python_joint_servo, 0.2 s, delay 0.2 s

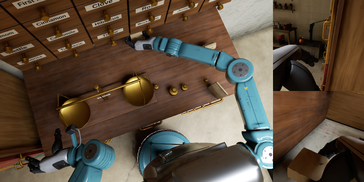R joints 99 15 -109 63 -94 5 120, 730 3 113, 88 8 -46, -10 100 0, 56, tips 15 11 124, 21 82 125, 4 82 125. L joints 17 131 26 133 -92 115 -11, 352 443 392, 61 41 -68, 47 -88 -10, 96, tips 15 12 123, 21 -106 124, 4 -106 125. Torso joints 282. Camera 299 154 1081, 17 -6 -98, -34 -94 0
right.servo_j([1.724, 0.263, -1.905, 1.105, -1.634, 0.086, 2.098])
right.gripper.move(0.056)
right.move_thumb(0.015, 0.011, 0.124)
right.move_index(0.021, 0.082, 0.125)
right.move_middle(0.004, 0.082, 0.125)
left.servo_j([0.291, 2.291, 0.454, 2.318, -1.605, 2.011, -0.188])
left.gripper.move(0.096)
left.move_thumb(0.015, 0.012, 0.123)
left.move_index(0.021, -0.106, 0.124)
left.move_middle(0.004, -0.106, 0.125)
torso.move(0.282)

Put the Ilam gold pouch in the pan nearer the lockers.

right.servo_j([1.532, 0.386, -1.433, 1.113, -1.194, 0.432, 1.260])
right.gripper.move(0.041)
right.move_thumb(0.015, 0.021, 0.123)
right.move_index(0.021, 0.075, 0.125)
right.move_middle(0.004, 0.079, 0.125)
